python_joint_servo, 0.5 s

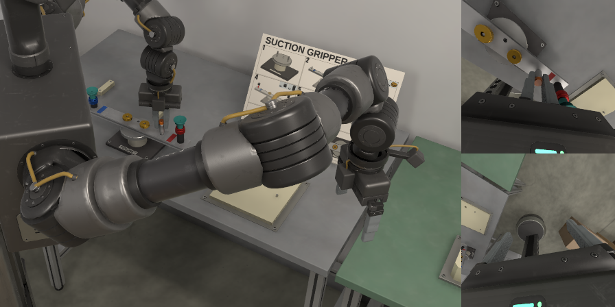R joints 126 25 -126 89 -72 32 148, 573 -268 418, 0 0 -100, 0 -100 0, 110. L joints 85 67 -121 122 -60 -20 -149, 339 422 115, 0 0 -100, 95 -32 0, 15. Torso joints 940. Base. Camera 104 -1017 1311, 22 71 -67, 96 -26 3
right.servo_j([2.195, 0.441, -2.202, 1.548, -1.252, 0.565, 2.589])
right.gripper.move(0.110)
left.servo_j([1.484, 1.177, -2.103, 2.135, -1.052, -0.341, -2.595])
left.gripper.move(0.015)
torso.move(0.940)
base.move(0.000, 0.000, 0.000)

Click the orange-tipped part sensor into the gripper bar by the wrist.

right.servo_j([2.190, 0.430, -2.205, 1.532, -1.252, 0.570, 2.584])
left.servo_j([1.431, 1.160, -2.107, 2.084, -0.998, -0.354, -2.638])
left.gripper.move(0.000)
